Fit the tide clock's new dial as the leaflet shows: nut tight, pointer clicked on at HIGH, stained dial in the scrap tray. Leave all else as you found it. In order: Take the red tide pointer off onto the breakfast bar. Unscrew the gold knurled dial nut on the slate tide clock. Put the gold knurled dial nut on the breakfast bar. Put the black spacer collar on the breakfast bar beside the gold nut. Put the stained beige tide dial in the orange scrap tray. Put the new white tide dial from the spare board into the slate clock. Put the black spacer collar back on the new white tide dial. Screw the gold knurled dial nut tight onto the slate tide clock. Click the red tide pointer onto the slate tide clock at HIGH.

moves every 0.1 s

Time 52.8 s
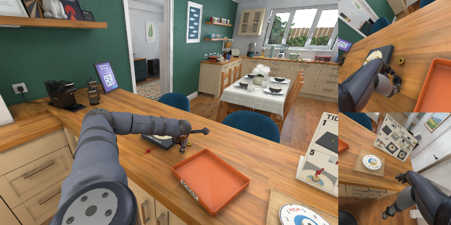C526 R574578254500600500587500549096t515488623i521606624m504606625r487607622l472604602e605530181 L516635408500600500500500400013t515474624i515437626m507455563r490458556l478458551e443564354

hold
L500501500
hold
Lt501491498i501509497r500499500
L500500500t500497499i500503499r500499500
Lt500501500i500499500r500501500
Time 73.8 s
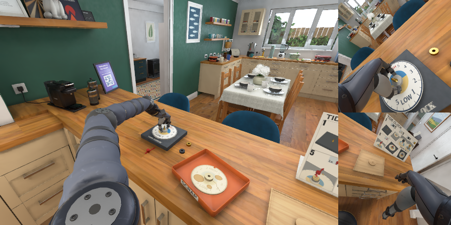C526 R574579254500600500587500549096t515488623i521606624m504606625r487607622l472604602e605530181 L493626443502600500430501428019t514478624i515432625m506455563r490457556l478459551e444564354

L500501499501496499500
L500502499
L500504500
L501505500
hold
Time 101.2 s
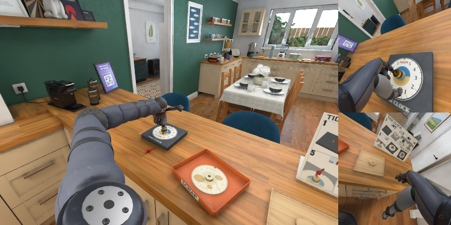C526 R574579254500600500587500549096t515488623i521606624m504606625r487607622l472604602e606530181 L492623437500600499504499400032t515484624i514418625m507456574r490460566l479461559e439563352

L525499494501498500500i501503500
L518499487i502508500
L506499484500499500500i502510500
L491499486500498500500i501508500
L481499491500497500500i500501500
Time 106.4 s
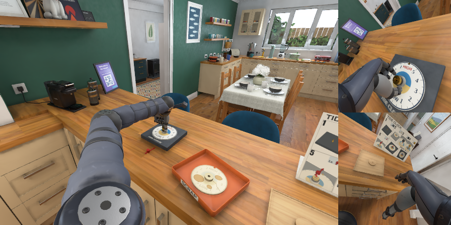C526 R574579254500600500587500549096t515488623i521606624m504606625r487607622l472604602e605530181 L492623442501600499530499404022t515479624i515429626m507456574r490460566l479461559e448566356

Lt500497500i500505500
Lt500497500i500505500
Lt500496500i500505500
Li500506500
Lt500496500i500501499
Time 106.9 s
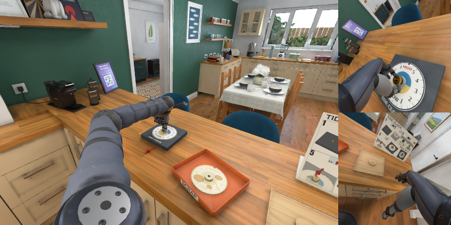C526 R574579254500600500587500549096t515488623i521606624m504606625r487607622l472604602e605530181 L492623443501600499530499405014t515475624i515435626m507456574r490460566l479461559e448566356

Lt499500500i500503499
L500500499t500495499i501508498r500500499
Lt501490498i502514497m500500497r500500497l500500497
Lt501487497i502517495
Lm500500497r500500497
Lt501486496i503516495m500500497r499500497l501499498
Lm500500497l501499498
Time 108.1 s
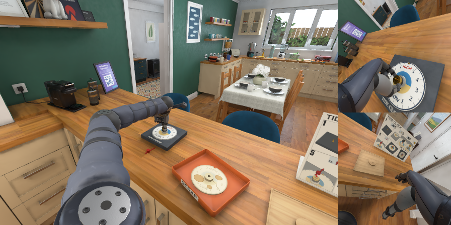C526 R574579254500600500587500549096t515488623i521606624m504606625r487607622l472604602e605530181 L492623442500600499522499402011t516473624i516437626m507456565r490459558l479460553e446566355

L501500499500529500500
L501500499500530500500
L500500499500530499500t498488497m500499499r499499499
L500499499500527499500
L501499499500517499500
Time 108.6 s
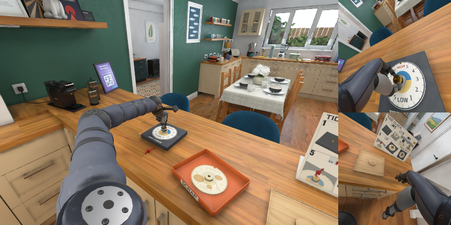C526 R574579254500600500587500549096t515488623i521606624m504606625r487607622l472604602e606530181 L492623443500600500469500405010t520471624i515437626m507455562r490458556l478459551e441564353

Lt495489497r500499499
L501499499500502500500
Lt493489497
hold
Lt494492497i502513496
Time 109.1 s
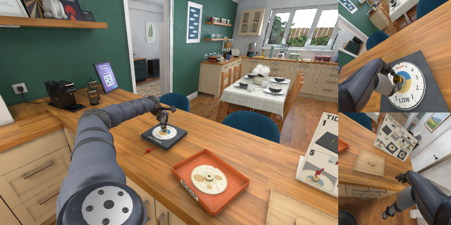C526 R574579254500600500587500549096t515488623i521606624m504606625r487607622l472604602e605530181 L492623443500600500464500407011t519471624i515437626m507455562r490457556l478459551e440564353

Lt499497499i501504499
L500499498t501501500i500499500
Lt501502500i500498500
L500499499t500503500i500497500
Lt500504500i500497499
Lt498512500i500487499m500501505r500502504l500500503
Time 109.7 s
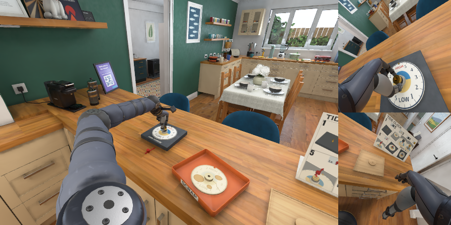C526 R574579254500600500587500549096t515488623i521606624m504606625r487607622l472604602e605530181 L492623442500600499464500407016t520475624i515432626m507455562r490457556l478459551e440564353

Lt497510500m500502507r500501504l500501503
Lt496507500i500492500m499502507r500502507l501502506
Li500499500m499500506
L499500500m500500505r500500503l500500503
Lr500500502l500500502
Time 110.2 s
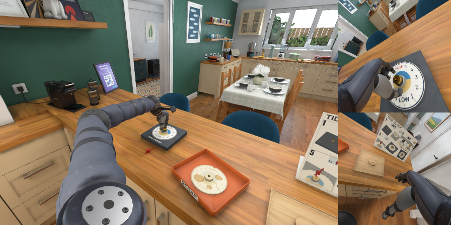C526 R574579254500600500587500549096t515488623i521606624m504606625r487607622l472604602e605530181 L492623442500600500464500407031t516485624i515421625m506457573r490460563l479461558e440564353

Lr500500502
hold
Lr500500501
L500493500
L500481500
L495477492500502500500
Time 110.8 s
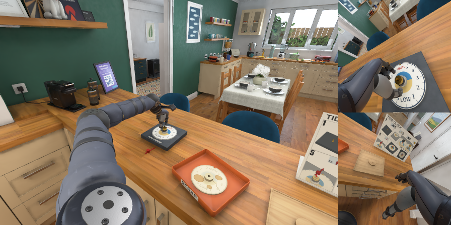C526 R574579254500600500587500549096t515488623i521606624m504606625r487607622l472604602e605530181 L492619443500600500464500407031t516485624i515422625m507457574r490460566l478461559e440564352

L487484477500505500500l500500501
L480495465500508500500e461489477
L475506458500510500500
L474513455499511499500
L474515454499512500500
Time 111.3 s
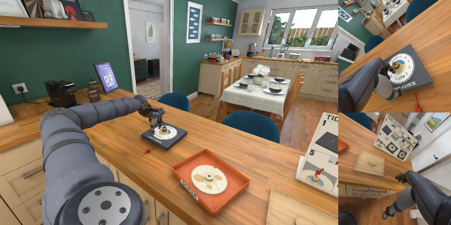C526 R574579254500600500587500549096t515488623i521606624m504606625r487607622l472604602e606530181 L481618424500600500450500413031t516485624i515422625m507457574r490460566l478461560e421557340

L477515457499511500500
L480517464499509500500
L486518475499507499500
L493518487
L498514496e498504498
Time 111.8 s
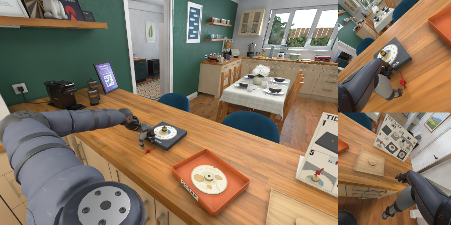C526 R574579254500600500587500549096t515488623i521606624m504606625r487607622l472604602e606530181 L472627408501600500438500422031t516485624i515422625m507457574r490460566l478461560e411554329

L500507499
hold
hold
hold
hold
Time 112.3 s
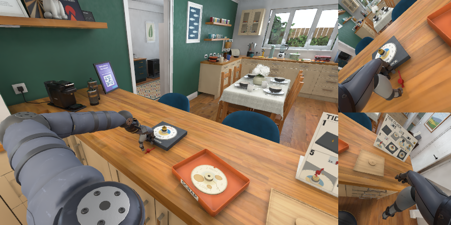C526 R574579254500600500587500549096t515488623i521606624m504606625r487607622l472604602e605530181 L471628408501600499438500422031t516485624i515422625m507457574r490460566l478461560e410555329

hold
hold
hold
L500501500500503500500t499496500i500504500
L500503501501505501500t499495500i500505500
L501504501501506501500i500505500
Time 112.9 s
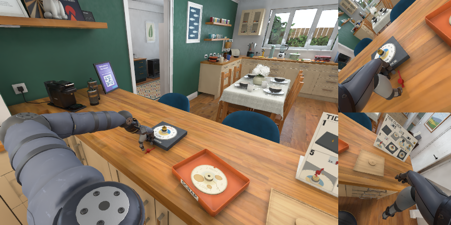C526 R574579254500600500587500549096t515488623i521606624m504606625r487607622l472604602e605530181 L471629408500600500435500424026t515482624i515425625m507457574r490460566l478461560e411556329

L501504501500507500500t500496500i500505500
L500506500500506500500t500497500i500505500
L500509500500504500500t500497500i500505500
L500511500t500496500i500505500
L500511500t500496500i500505500
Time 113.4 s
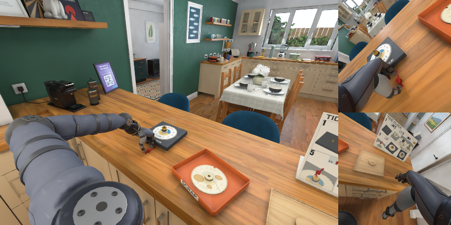C526 R574579254500600500587500549096t515488623i521606624m504606625r487607622l472604602e605530181 L472633408500600500428500430018t515477624i515432625m507457574r490460566l478461560e412558331

L500506500t500496500i500505500
Lt500496500i500505500
Lt500496500i501505500
Lt500496500i501505500
Lt500498500i501506500
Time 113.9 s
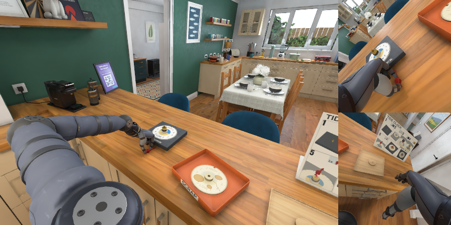C526 R574579254500600500587500549096t515488623i521606624m504606625r487607622l472604602e605530181 L472635408500600500429500430009t515472624i516439626m507457574r490460566l478461560e412558331

Lt500501500i500506500
Li500506500
Lt500495499i500504499
Lt501488498i501507497m500500498r500500498l501500498
Lt501484496i502511495m500500497r500500497
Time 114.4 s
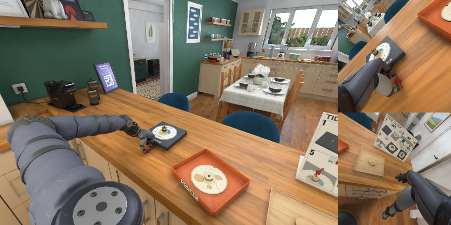C526 R574579254500600500587500549096t515488623i521606624m504606625r487607622l472604602e605530181 L472635408500600500429500430007t515472625i516443626m507457574r490460565l478461559e412558331

L500499500i502512495m500500497r500500497l501500497
L501490501m500500497r500500497
L503479503m500500497r500500497l501500498
L508472512500499500500m500500497r500500497l501500498
L513469522500497500500
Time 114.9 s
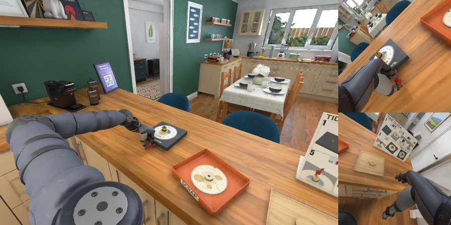C526 R574579254500600500587500549096t515488623i521606624m504606625r487607622l472604602e606530181 L473627411500600500429500430005t515470624i516443626m507457569r490460561l479461555e412557332

L518470530500496500500m500500497r500499497l500500498
L521474535500496501500
L522480538500496501500m500500497r500499498l500500498
L523485539500496500500
L522491538500496500500t502487496m500499498r499499498l500499498
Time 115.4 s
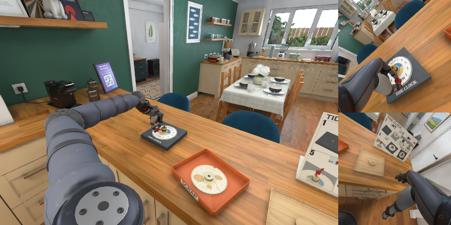C526 R574579254500600500587500549096t515488623i521606624m504606625r487607622l472604602e605530181 L484614430500600499435499424005t515470624i516443626m507456565r490459558l479461553e427560345

L521496536501496500500
L516499527501497500500
L511500518501498500500m500499499r500498499l500499499
L505500509
L501499502
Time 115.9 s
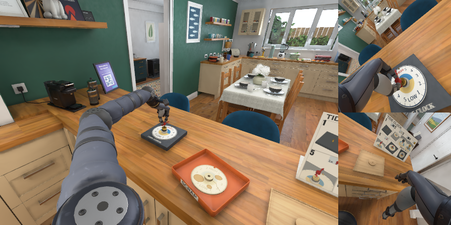C526 R573579254500600500587500549096t515488623i521606624m504606625r487607622l472604602e605530181 L492614443500600499438499421006t515470624i516443626m507455563r490457555l478459551e442563353

hold
hold
hold
hold
hold
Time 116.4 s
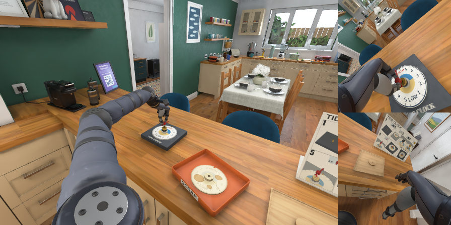C526 R574579254500600500587500549096t515488623i521606624m504606625r487607622l472604602e605530181 L492613443500600500438500421006t515470624i516443626m507454563r490457555l478459551e441563353

hold
L501502501500499500500
L502505502500498500500
L502507502
L500507501
L499507500
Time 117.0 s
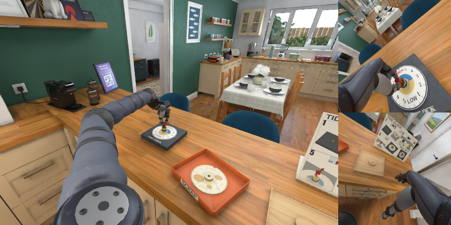C526 R574579254500600500587500549096t515488623i521606624m504606625r487607622l472604602e605530181 L493616443500600500440500420006t515470624i516443626m507454563r490457555l478459551e442564354

L499506499
L500504499
L500501500
hold
hold
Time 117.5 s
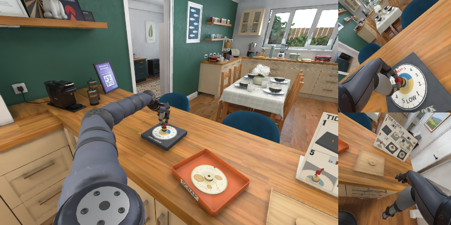C526 R574579254500600500587500549096t515488623i521606624m504606625r487607622l472604602e605530181 L492618443500600500440500420006t515470624i516443626m507454563r490457555l478459551e442564354

hold
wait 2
L501500500
hold
hold
L500501499
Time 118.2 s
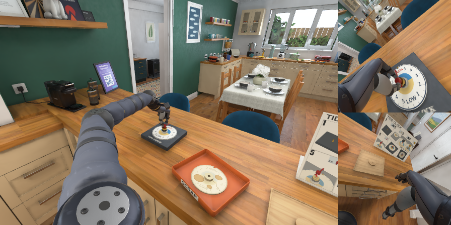C526 R574579254500600500587500549096t515488623i521606624m504606625r487607622l472604602e605530181 L493618443500600500440500420006t515470624i516443626m507454563r490457555l478459551e443564354

L500502499
L500503500
L500504500
L500506500
L500508500
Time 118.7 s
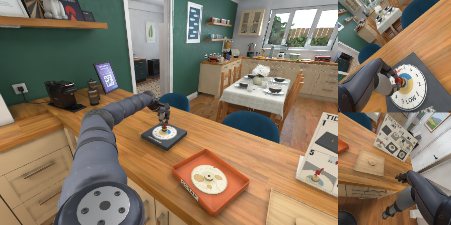C526 R574579254500600500587500549096t515488623i521606624m504606625r487607622l472604602e605530182 L493618444501600500440501420006t515470624i516443625m507454563r490457555l478459551e443564354

L500510500
L500511500
L500512500
hold
hold
L501511500
